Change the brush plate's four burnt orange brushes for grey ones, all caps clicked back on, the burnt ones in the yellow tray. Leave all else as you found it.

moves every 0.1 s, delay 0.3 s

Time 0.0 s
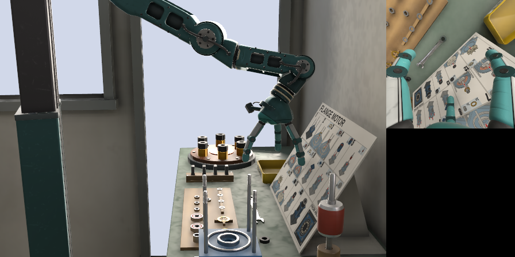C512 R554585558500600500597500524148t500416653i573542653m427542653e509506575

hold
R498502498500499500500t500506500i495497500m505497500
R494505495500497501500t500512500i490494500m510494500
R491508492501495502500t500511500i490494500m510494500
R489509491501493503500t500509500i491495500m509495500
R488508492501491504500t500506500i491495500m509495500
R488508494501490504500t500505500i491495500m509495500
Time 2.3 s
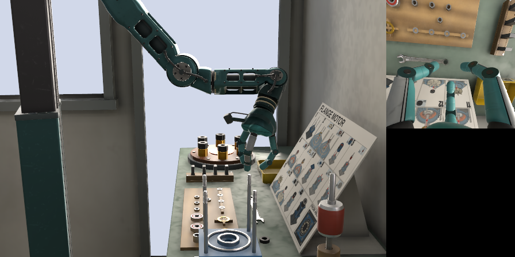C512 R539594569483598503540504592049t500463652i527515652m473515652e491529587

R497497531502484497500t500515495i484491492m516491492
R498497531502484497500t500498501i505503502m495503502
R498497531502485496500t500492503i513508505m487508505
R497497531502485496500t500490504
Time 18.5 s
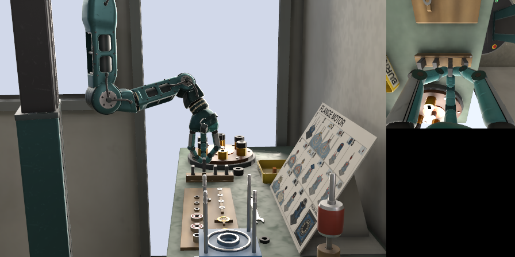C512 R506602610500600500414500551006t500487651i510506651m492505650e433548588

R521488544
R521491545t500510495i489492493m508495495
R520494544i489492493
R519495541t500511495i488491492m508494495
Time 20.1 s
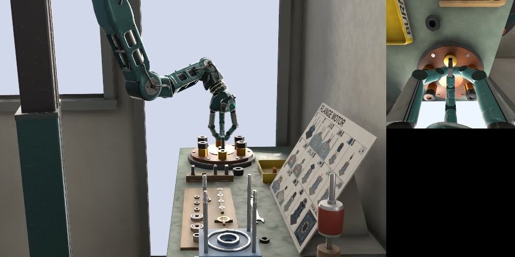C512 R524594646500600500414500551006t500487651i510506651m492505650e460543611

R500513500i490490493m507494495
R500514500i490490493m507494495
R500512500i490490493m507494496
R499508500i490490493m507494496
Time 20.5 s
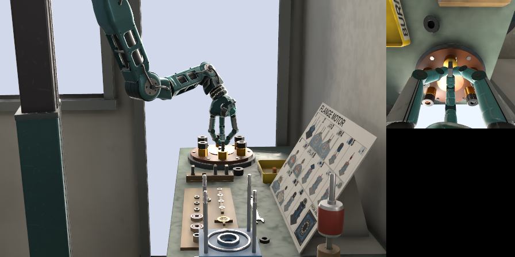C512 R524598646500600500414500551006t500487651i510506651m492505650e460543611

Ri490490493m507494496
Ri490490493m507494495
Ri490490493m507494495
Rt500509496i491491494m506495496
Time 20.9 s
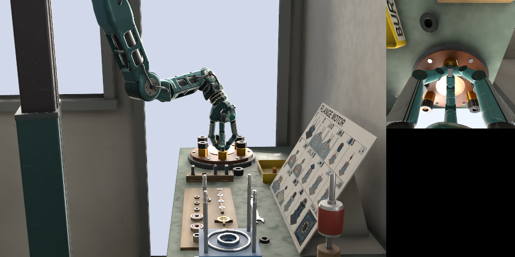C512 R524603646500600500414500551006t500487651i510506651m492505650e459543611

Rt500504499i496496498m502498499
R500501499t500499500i501500500m499500500
hold
R500500500t500498500i501501500m499501500
R500498500t500498500i502501500m498501500
R501496500t500495500i505503500m495503500
R500490499t500492500i508505500m492505501
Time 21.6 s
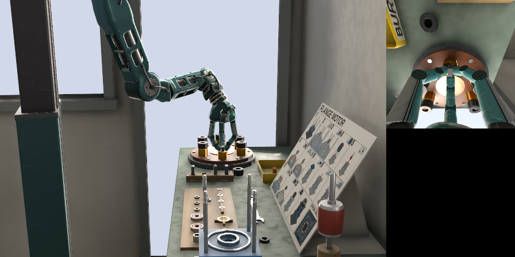C512 R524603646500600500414500551009t500485652i511507652m491505650e459543611

R500485499t500498500i503502500m496502501
R504487492500505499500t500495501i505503501m493504502
R510494482500511500500t500491500i508505500m490506501
R515505470500516500500t500489500i510506500m489506501
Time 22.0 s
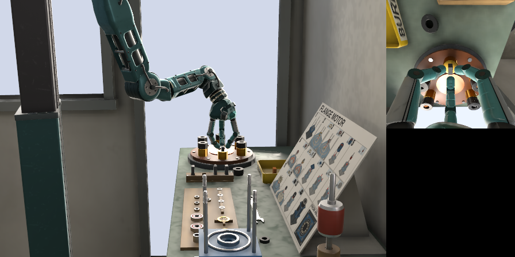C512 R524600646500600500414500551022t500479652i517510652m485509651e459543611

R519514463500518500500
R519520461500519500500
R518521464499520500500m498501500
R513519473499518500500
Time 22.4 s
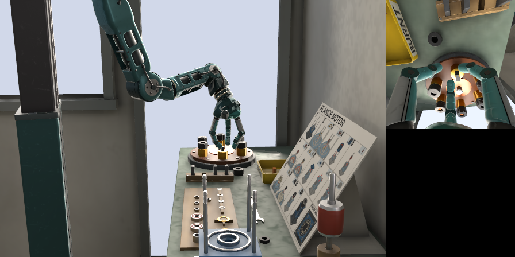C512 R528599636500600500424500566042t500470652i525514652m476514652e461543609

R508514485500516499500
R503508494500510499500
R500503498499504500500
hold
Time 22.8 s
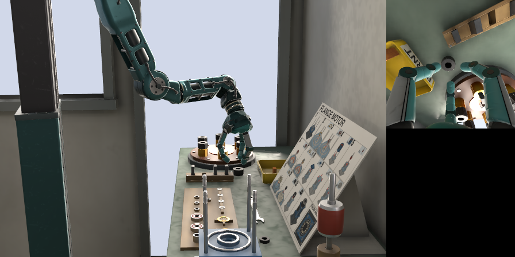C512 R535608622499600500445499584047t500468652i528516652m473516652e467542607

hold
R501505501
R501512501
R501515501
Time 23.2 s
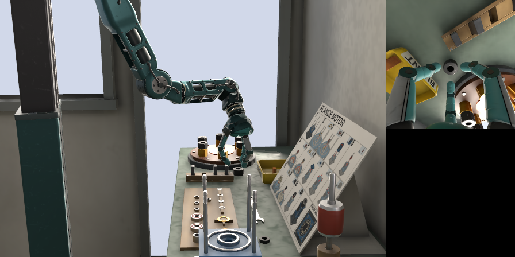C512 R535609621500600500451500587047t500468652i528516652m473516652e468541607

R500515500t500502500i498499500m502499500
R500512500t500508500i493496500m507496500
R500508500t500503500i498499500m501499500
R500504500t500507498i490494497m510494497
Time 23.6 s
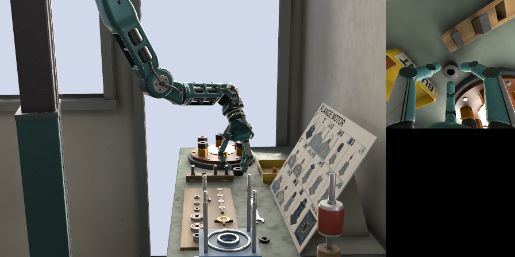C512 R535614622500600500451500587047t500468652i528516652m473516652e470540608

Rt500501500i499499500m502499500
Rt500503501i497498501m503498501
Rt500504499i494497498m506497498
R500499500t500515493i480489489m520489489
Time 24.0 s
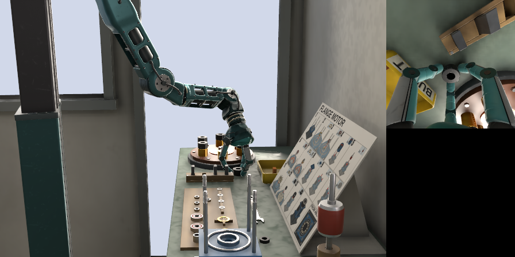C512 R535617622500600500451500587033t500475651i521512651m479512651e471540608

R500496500t500524487i470482479m530482479
R499490501t500525486i469482478m531482478
R496479507500498500500
R492468515500497500500i470483479
R487463525500495500500
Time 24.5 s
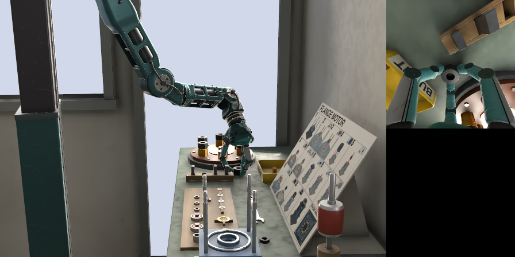C512 R535616622500600500451500587029t500477651i520511651m481511651e470540608

R482464533500493500500
R480469538500492500500
R480477538500492501500
R486491528500493501500
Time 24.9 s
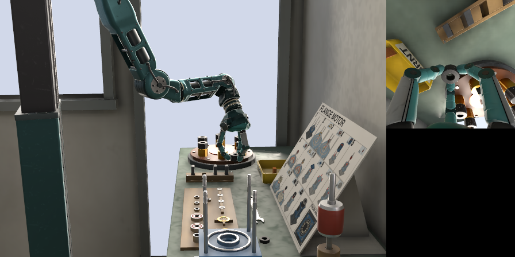C512 R532604628501600500447500585028t500477651i519511651m481511651e466541609

R492503516500495501500
R497506507
hold
R500500500501500500500
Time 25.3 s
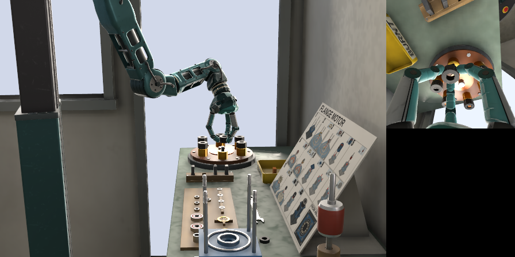C512 R524594643501600499438501578028t500477651i519511651m481511651e463541614

hold
hold
R501507499
R501514499
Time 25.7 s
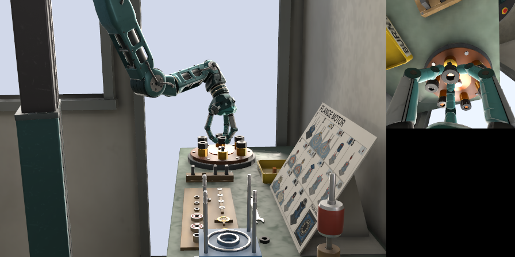C512 R524596645500600500436500577028t500477651i519511651m481511651e463541614

R501515499
R501513500
R500511500
R500509500
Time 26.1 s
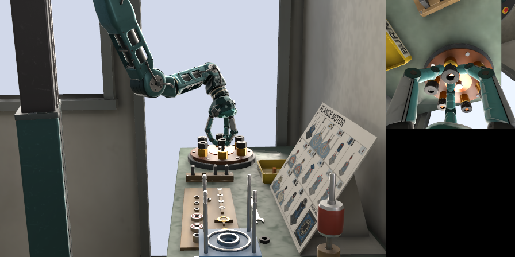C512 R524599644500600500436500577028t500477651i519511651m481511651e463541614

R500508500
R500509500
hold
hold
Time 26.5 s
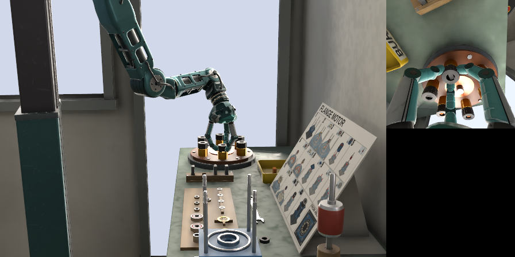C512 R524603644500600500436500577028t500477650i519511650m481511651e464541614

R501504500
R501501500
R501499500
R501497500
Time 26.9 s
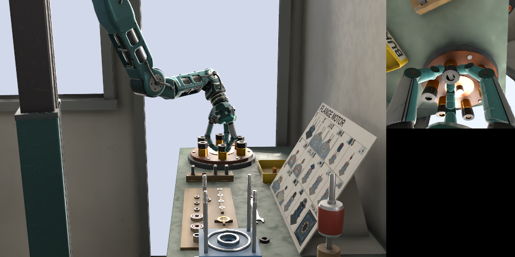C512 R524603644501600500436500577028t500477650i519511650m481511650e464541614

R501497500
R501497500
hold
hold
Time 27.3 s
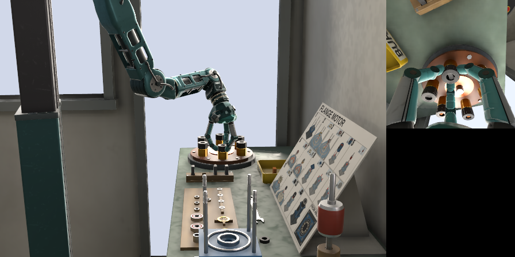C512 R524603644500600500436500577028t500477650i519511650m481511651e463541614

R501498500t500512495i484490492m517490492
R501499500t500499500i499500500m501500500
R501500500i501500500m499500500
Rt500499500i501500500m499501500
R501496500t500499499i501500499m499501499
R500490500t500498500i501501500m498501500
R500485500t500498500i501500499
R498483500500499500500t500499500m499501500
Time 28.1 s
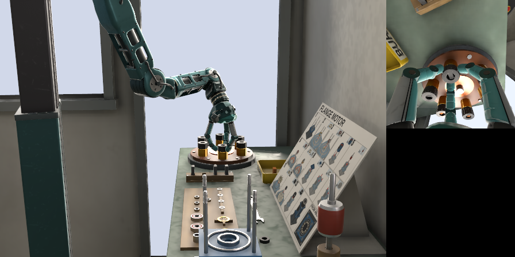C512 R524603644500600500436500577033t500475651i522513651m479512652e463541614

R491483504500494500500t500499500i501501500m498501500
R482486510500489500500t500498501i503501501m497502501
R471492516499484500500t500497501i503502501m496502501
R465499520499482500500t500497501
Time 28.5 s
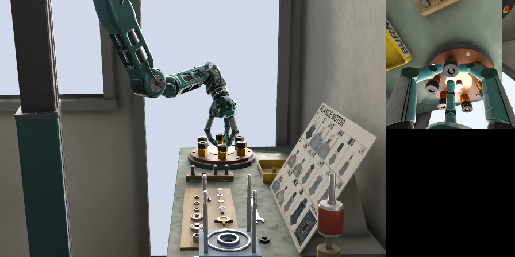C512 R524597645500600500436500577036t500473651i523513651m478513651e463541614

R468507518500483501500t500497501i502501501
R477513513501486501500
R488518506501492501500
R497519502t500502500i498499500m502499500
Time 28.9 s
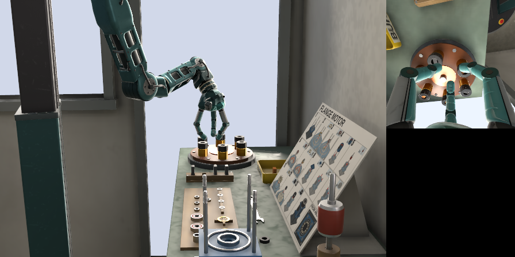C512 R513593651501600499421501561043t500471651i526515652m474515652e456544612

R500515500500500500500t500508500i493496500m507496500
R500510500t500511500i490494500m510494500
Rt500511500i490494500m510494500
Rt500503499i495497498m505497498
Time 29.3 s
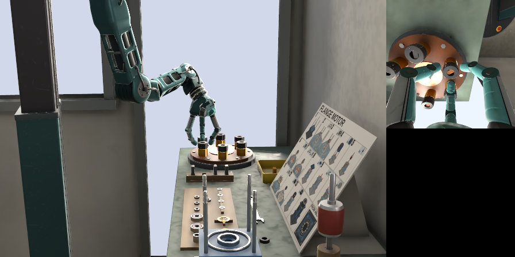C512 R507600654500600500414500550045t500469652i527515652m474515652e452545611

Rt500513493i481489489m518489489
Rt500524486i470483478m530483478
Rt500527485i467481476m533481476
R500498500t500525486
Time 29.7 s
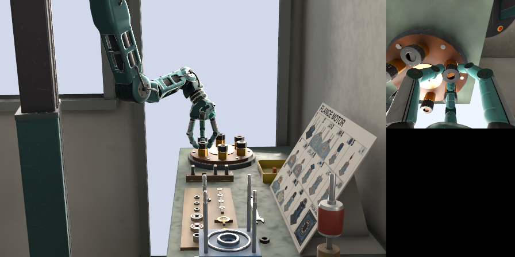C512 R507602655500600500414500550032t500476653i521512654m479512654e452545611

R500495500
R500493500
R500491499
R500487499
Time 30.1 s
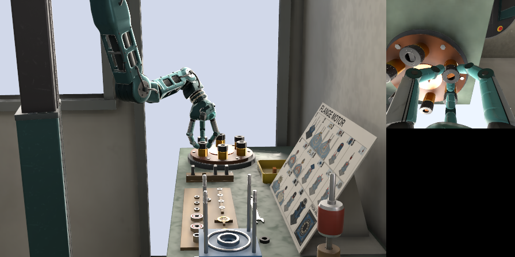C512 R507602654500600500414500550029t500478652i520512652m480512652e452545610

R499484499500499500500i468482478m531482478
R497486493500493500500t500523488i469482479m531482479
R494493484500487500500m530483480
R491507474500484500500t500522488i470483480
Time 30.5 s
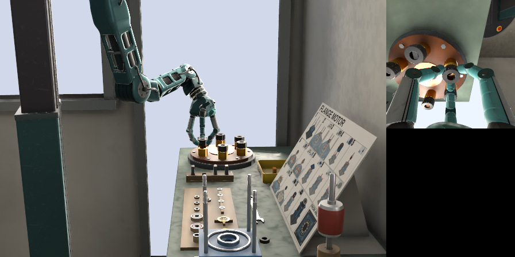C512 R507598654500600500414500550029t500478651i520512652m480512652e452545610

R488520466500482500500
R488528464500481500500i471483481
R489531466500481500500t500521489m529483481
R490532473500482500500
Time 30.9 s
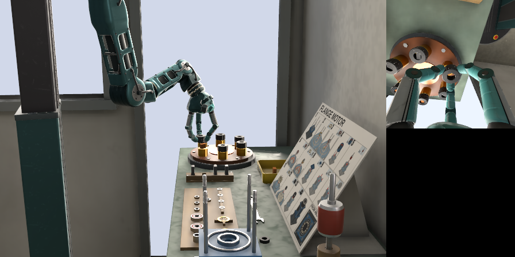C512 R504596648500600500407500536029t500478651i520512652m480512652e447547603

R492530480500485500500
R496523489500491499500
R499516496t500517492i477487487m523487487
R500510500t500506498i492495497m508495497
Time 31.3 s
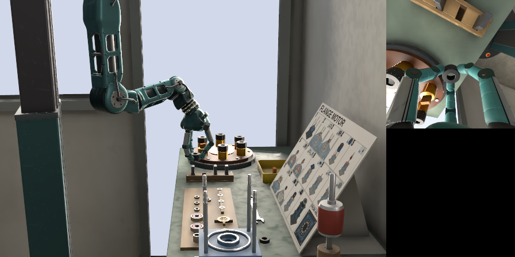C512 R499609634500600500400500508029t500478651i520512652m480512652e435549589

R501506501t500499500i501500500m499500500
Rt500499500
R500502500t500498500i501501500m499501500
Rt500498500i501501500m499501500
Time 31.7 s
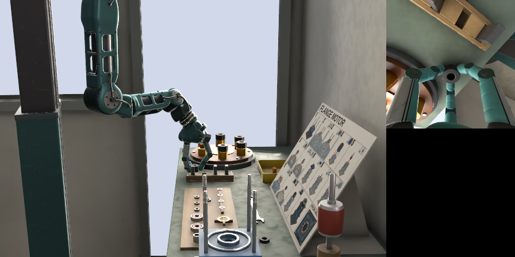C512 R498617631500600500400500500030t500477651i521512652m480512652e433548587

Rt500495500i505503500m495503500
R500501500t500494500i506503500m494504500
R500497500i506504501m493504501
R499491500t500497501i506503501m494503501
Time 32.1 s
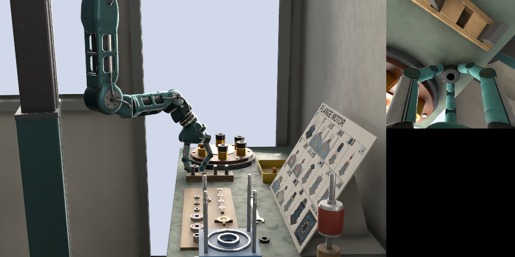C512 R498617631501600500400501500035t500474652i522513652m478513652e433548587

R499485500i501501501m498501501
R500482501t500501500i498499500m501499500
R502478506500506500500t500507500i493496500m507496500
R505475514500513501500t500511500i489494500m510494500
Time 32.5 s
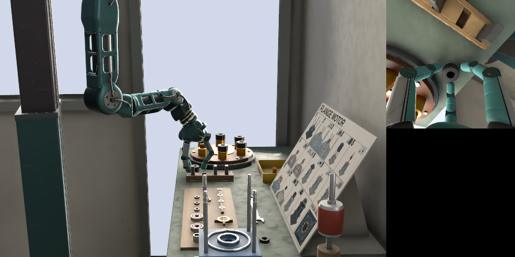C512 R498615631500600500400500500049t500469652i529517652m471517652e433548587

R507473524500517501500t500501499i497499499m502499499
R509473531500518500500t500507497i491495496m509495496
R510476535500519500500t500503500i497498500m503498500
R510482535500520500500t500503500i496498499m504498499
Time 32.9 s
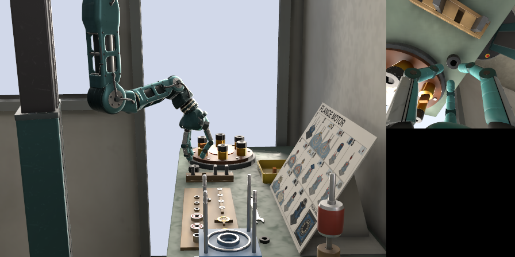C512 R499605635500600500401500513033t500476652i522512653m478513653e435549589

R508493529500518500500t500506498i491495496m509495496
R506504519500516501500t500499501i501500501m499501501
R503512510500510501500t500501500i499500500m500500501
R501514503t500504499i495497499m505497499
